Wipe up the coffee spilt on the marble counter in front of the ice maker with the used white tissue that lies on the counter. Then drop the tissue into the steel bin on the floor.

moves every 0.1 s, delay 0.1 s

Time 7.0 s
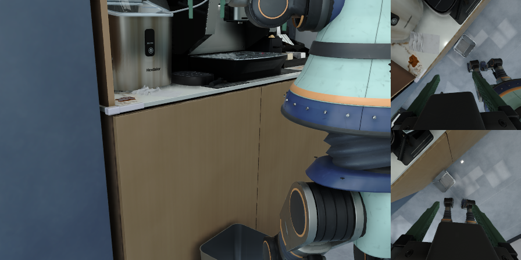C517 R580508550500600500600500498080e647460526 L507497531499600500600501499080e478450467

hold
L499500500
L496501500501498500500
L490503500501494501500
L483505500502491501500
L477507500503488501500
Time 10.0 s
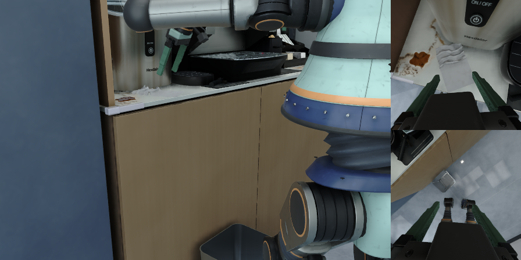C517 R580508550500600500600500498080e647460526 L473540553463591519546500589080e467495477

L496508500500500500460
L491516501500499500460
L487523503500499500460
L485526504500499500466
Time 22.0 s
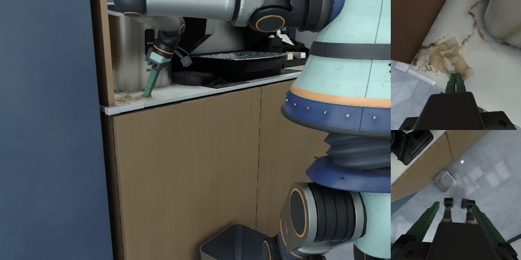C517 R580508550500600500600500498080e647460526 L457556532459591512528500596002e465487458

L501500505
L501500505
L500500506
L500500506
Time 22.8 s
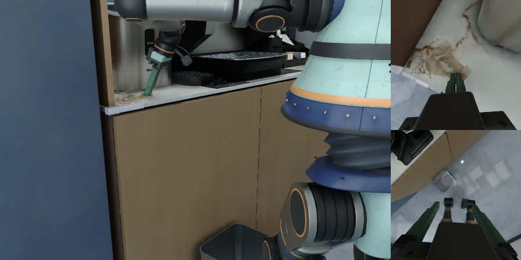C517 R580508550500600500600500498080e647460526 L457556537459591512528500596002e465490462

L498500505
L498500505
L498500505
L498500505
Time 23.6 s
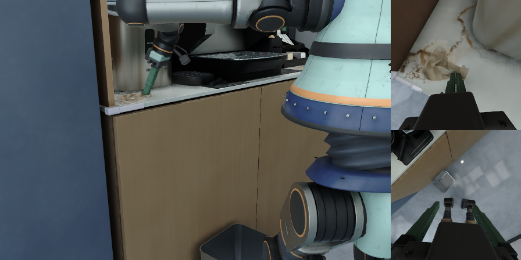C517 R580508550500600500600500498080e647460526 L456556542459591512528500596002e465492466

L497500504
L497500505
L497500505
L497500504
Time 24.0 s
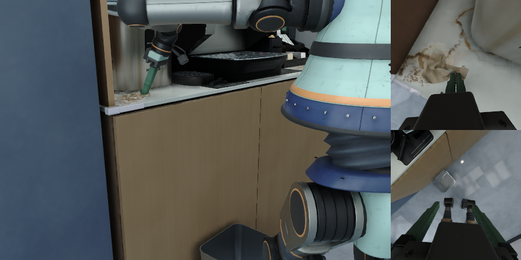C517 R580508550500600500600500498080e647460526 L454556543460591512528500596002e465493467

L496500504
L496500504
L496500504
L496500504
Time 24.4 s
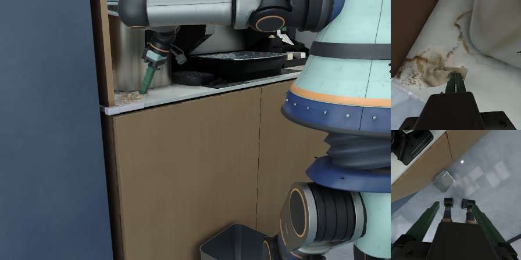C517 R580508550500600500600500498080e647460526 L453556545460591512528500596002e465493469

L496500503
L496500503
L495500503
L495500503
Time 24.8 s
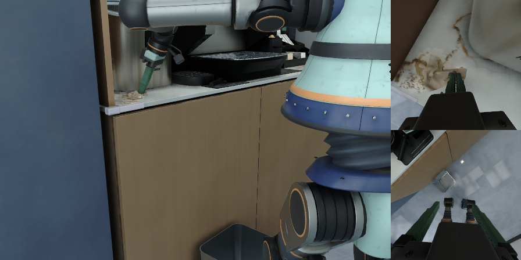C517 R580508550500600500600500498080e647460526 L451556547460591512528500596002e465494470

L495499503
L495499502
L495500502
L495501503
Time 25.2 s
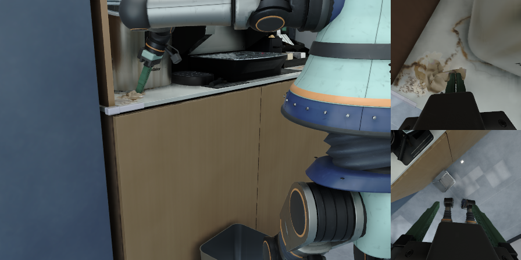C517 R580508550500600500600500498080e647460526 L449556548460591512528500596002e466494470

L495500503
L495500502
L495500502
L495500502
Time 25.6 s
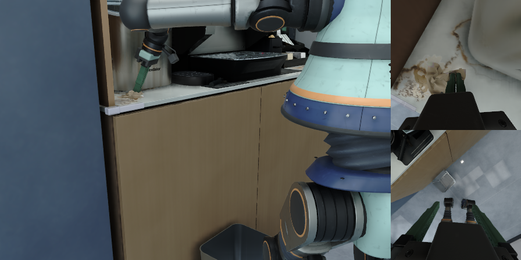C517 R580508550500600500600500498080e647460526 L447556549460591512528500596002e466495471

L495500503
L496500503
hold
hold
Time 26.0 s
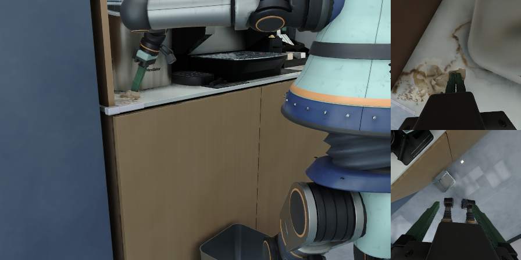C517 R580508550500600500600500498080e647460526 L445556550460591512528500596002e466495472

hold
hold
L504500500
L508500500
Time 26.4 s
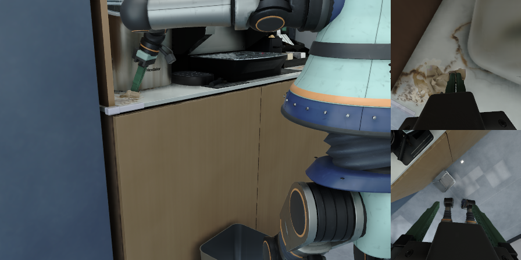C517 R580508550500600500600500498080e647460526 L444556550460591512528500596002e466495472

L511500500500499500500
L511500500
L510500499
L510500498500499500500
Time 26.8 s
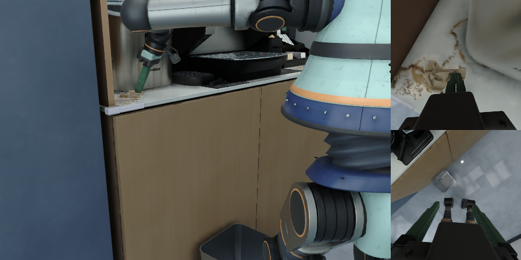C517 R580508550500600500600500498080e647460526 L449556550459591511527500596002e466496473

L511500497
L511500495
L510500492
L509500490
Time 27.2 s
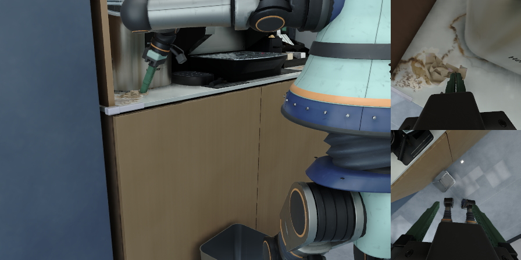C517 R580508550500600500600500498080e647460526 L453556549459591511526500596002e466496472

L508501490
L508501489
L506500488
L504500487
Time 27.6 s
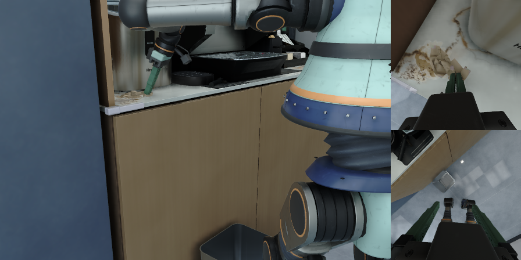C517 R580508550500600500600500498080e647460526 L457556544459591511526500596002e465494469

L500500486
L498500485
L496500485
L494500486
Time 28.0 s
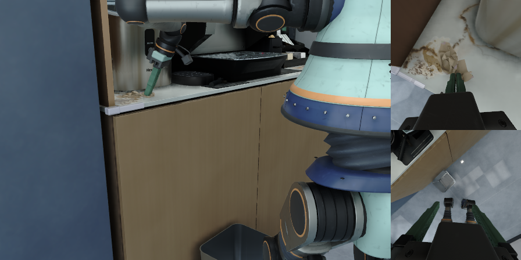C517 R580508550500600500600500498080e647460526 L457556538459590511527500596002e465490464

L493500488
L493500490
L493500491
L493500492
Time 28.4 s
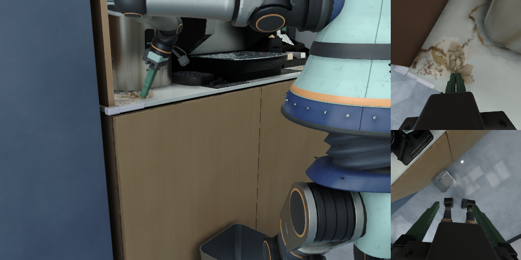C517 R580508550500600500600500498080e647460526 L455556533459590511527500596002e465487458

L493501493e500499491
L492501492
L492500493
L493500493
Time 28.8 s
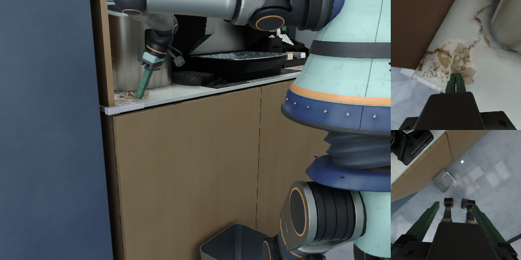C517 R580508550500600500600500498080e647459526 L451556529459591511527500596002e466485454

L493500493
L493500493
L493500494
L494500496
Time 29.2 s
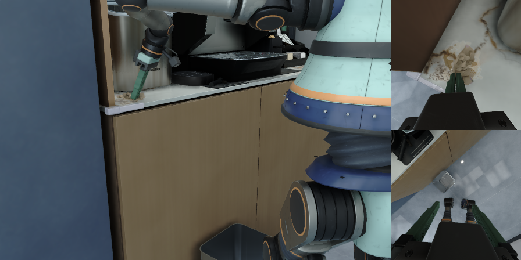C517 R580508550500600500600500498080e647459526 L448556526459591511527500596002e466484451

L494500496
L494500496
L494500496
L494500496
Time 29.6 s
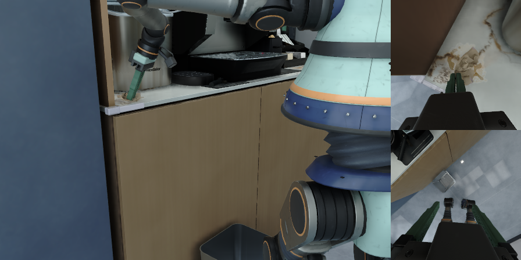C517 R580508550500600500600500498080e647459526 L446556524459591511527500596002e467482449

L494500496
L494500496
L494500497
L493500497
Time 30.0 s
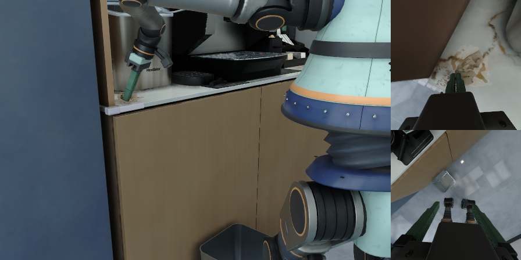C517 R580508550500600500600500498080e647459526 L443556523459591511527500596002e467482448

L493500497
L494500498
L494500500
L494500500
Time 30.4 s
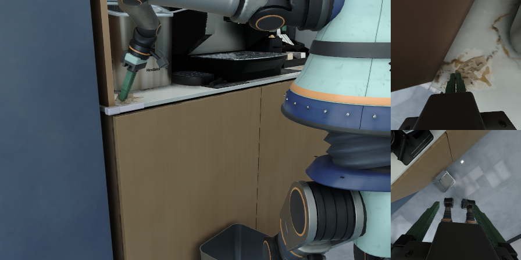C517 R580508550500600500600500498080e647459526 L440556522459591511527500596002e467481447

L494500500
L494500501
L495500501
L495500502
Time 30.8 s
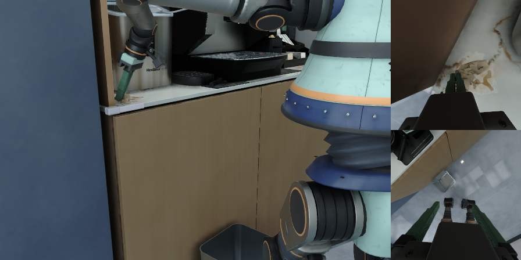C517 R580508550500600500600500498080e647459526 L438556522459591511526500596002e467481447

L494500502
L495500501
L496500500
L498500500
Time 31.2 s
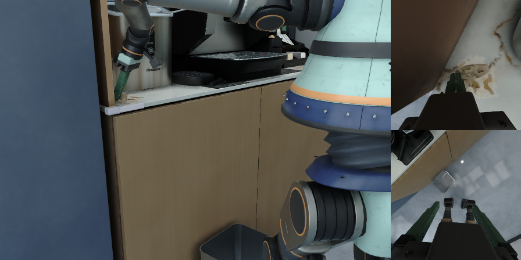C517 R580508550500600500600500498080e647459526 L435556522459591511527500596002e467481448

hold
hold
L503500499
L506500498
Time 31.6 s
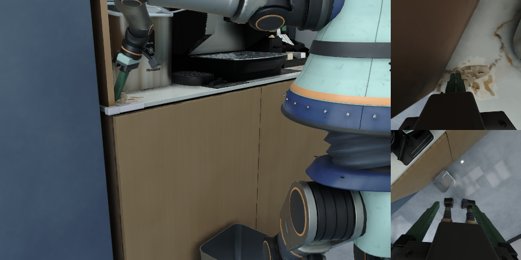C517 R580508550500600500600500498080e647459526 L435556522459591511527500596002e467481448

L507500498500501500500
L507500498
L507500499
L507500500
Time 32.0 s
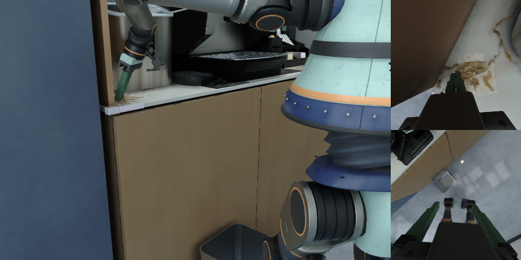C517 R580508550500600500600500498080e647459526 L438556522459590512528500596002e467481447

L507500501
L506500502500501500500
L506500503
L506500503
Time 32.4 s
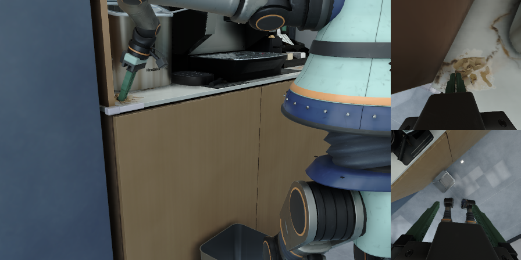C517 R580508550500600500600500498080e647459526 L440556522459590512528500596002e467481447

L506500504
L505500504
L505500504
L505500504
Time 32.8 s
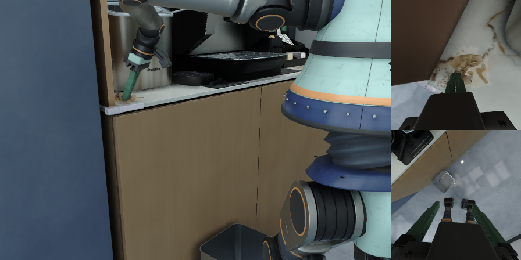C517 R580508550500600500600500498080e647459526 L443556523459590512528500596002e467481448

L505500505
L505500505
L505500505
L505500505
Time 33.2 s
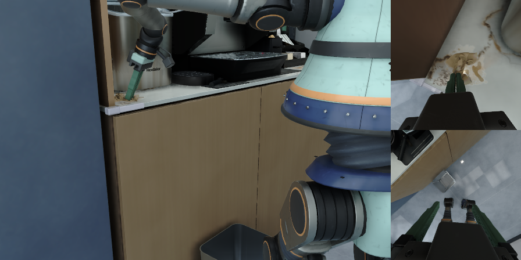C517 R580508550500600500600500498080e647459526 L445556525459590512528500596002e466482450

L504500505
L504500505
L504500506
L504500506
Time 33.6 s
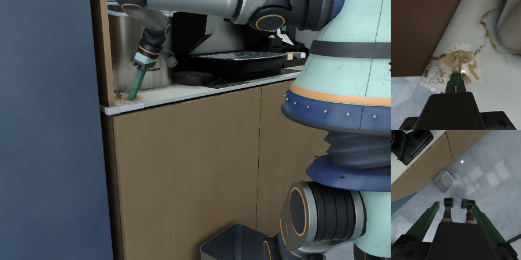C517 R580508550500600500600500498080e647459526 L447556528459591512528500596002e466483452

L504500505
L504500505
L504500506
L504500506
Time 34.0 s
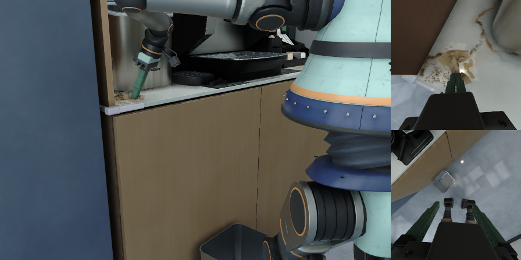C517 R580508550500600500600500498080e647459526 L449556530459591512528500596002e466485454

L504500505
L504500505
L503499506
L503499506
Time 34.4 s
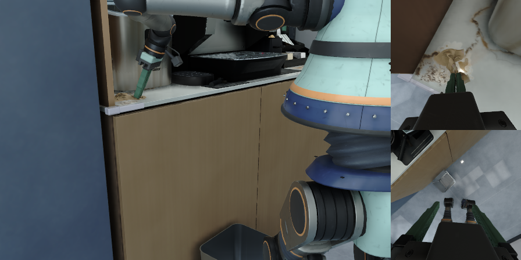C517 R580508550500600500600500498080e647459526 L451556532459591512528500596002e465486457

L503500506
L503500506
L503500506
L503500506
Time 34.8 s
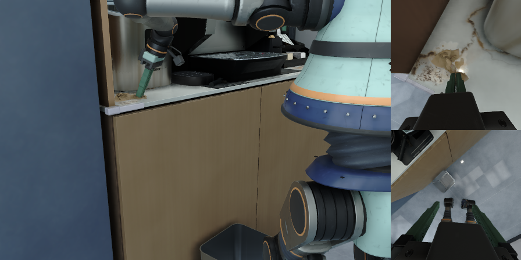C517 R580508550500600500600500498080e647459526 L452556535459591512528500596002e465488459

L503500507
L502500507
L502500506
L502500506
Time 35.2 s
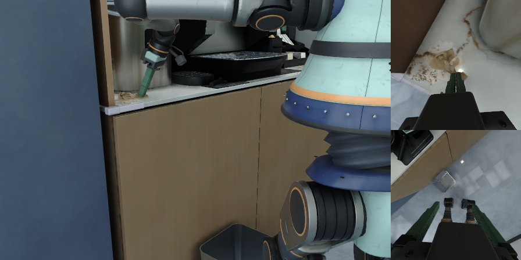C517 R580508550500600500600500498080e647459526 L453556538459591512528500596002e465489462

L502500507
L502500507
L501500506
L500500506
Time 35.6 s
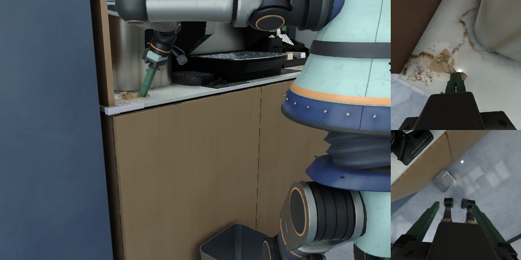C517 R580508550500600500600500498080e647459526 L454556541459591512528500596002e465491465

L500500507
L499500507
L498500507
L498500506
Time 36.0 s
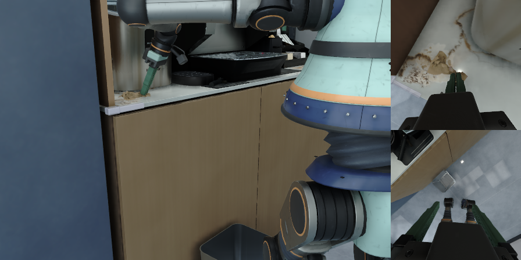C517 R580508550500600500600500498080e647459526 L454556544459591512528500596002e465492467

L497500506
L497500506
hold
hold
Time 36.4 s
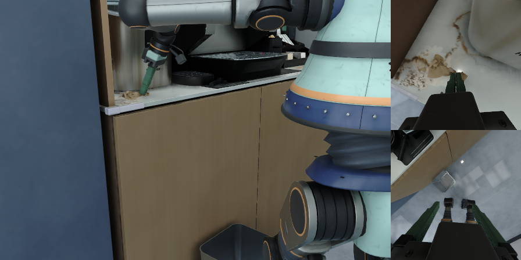C517 R580508550500600500600500498080e647459526 L453556546460591512528500596002e465493470

hold
L500500500
L500500499
L501500498
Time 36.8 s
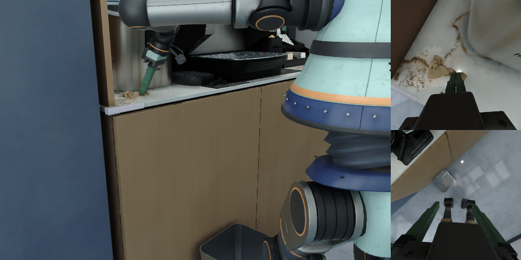C517 R580508550500600500600500498080e647459526 L452556547459591512528500596002e465494470

L503500496
L503500496
L502500496
L502500495
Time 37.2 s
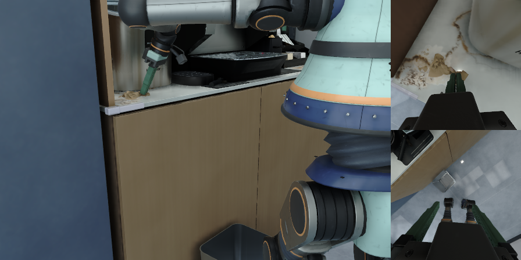C517 R580508550500600500600500498080e647459526 L453556545459591512528500596002e465493469

L502500495
L502500495
L502501496
L502501496
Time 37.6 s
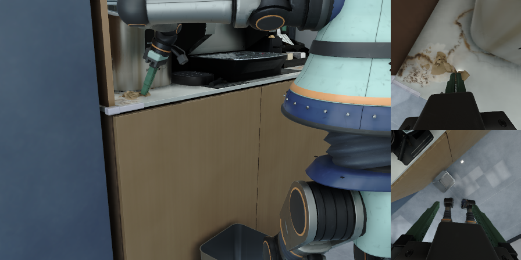C517 R580508550500600500600500498080e647459526 L454556543459591512528500596002e465492467

L501500495
L500499495
L500500495
L500500495
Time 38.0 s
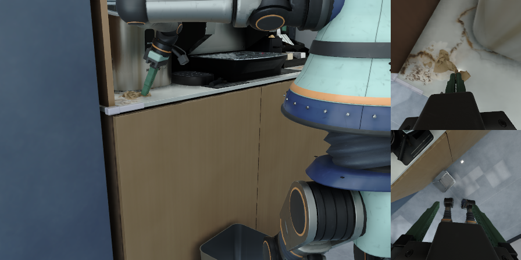C517 R580508550500600500600500498080e647459526 L455556541459591512528500596002e465491465

L499500495
L498500495
L498500496
L499500496
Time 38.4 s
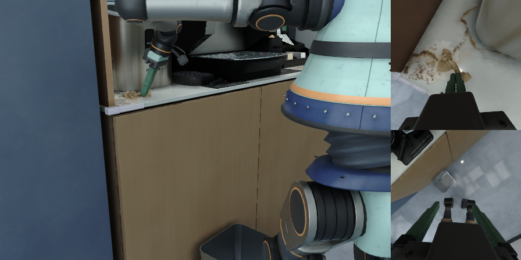C517 R580508550500600500600500498080e647459526 L454556539459591512528500596002e465490463

L498500496
L497500496
L497501496
L497501496
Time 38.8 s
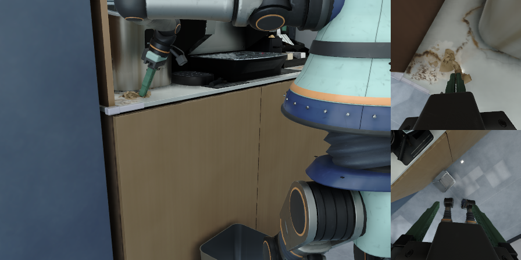C517 R580508550500600500600500498080e647459526 L453556537459591512528500596002e465489462

L496500496
L496500497
L496500498
L495500498
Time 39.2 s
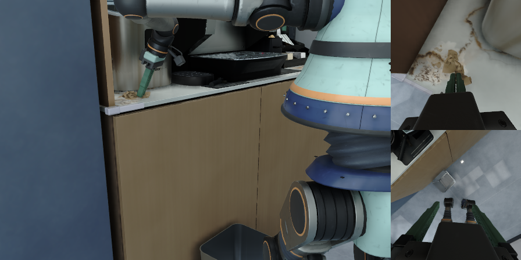C517 R580508550500600500600500498080e647459526 L452556536459591512528500596002e465488460

L495500498
L496500499
L496500499
L495500499
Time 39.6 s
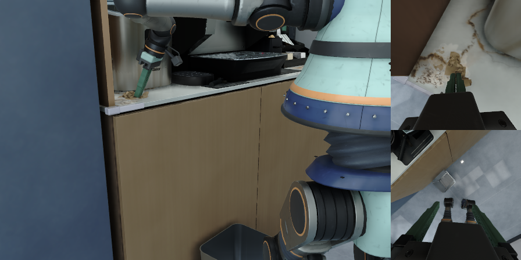C517 R580508550500600500600500498080e647459526 L450556535459591512528500596002e465487459

L495500500
L495500501
L495500501
L495499501
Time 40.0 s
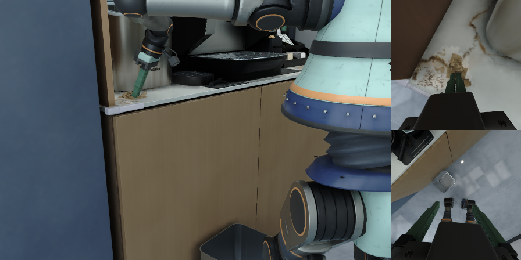C517 R580508550500600500600500498080e647459526 L448556535459591512528500596002e465487459

L495499501
L495500501
hold
L498500500
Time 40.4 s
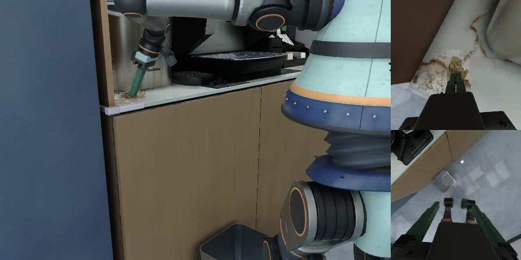C517 R580508550500600500600500498080e647459526 L446556535459591512528500596002e465487459

hold
L500500500
hold
L499500498
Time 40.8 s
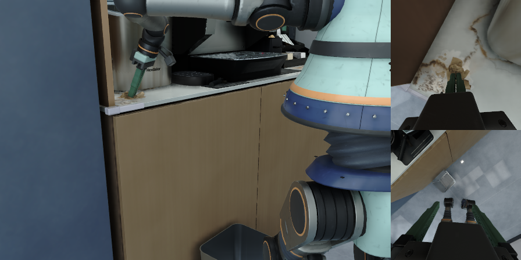C517 R580508550500600500600500498080e647459526 L445556535459591512528500596002e465487459

L496500495500499500500
L495500492
L494500491500499500500
L494500492
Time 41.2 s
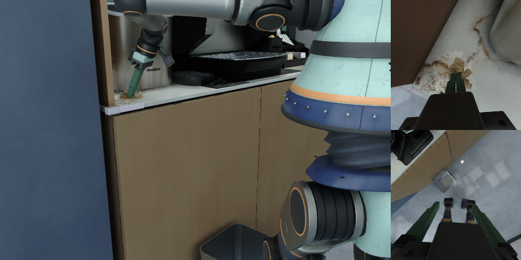C517 R580508550500600500600500498080e647459526 L444556533459591512527500596002e465486457

L494500492
L495501492
L495501493500499500500
L495500494
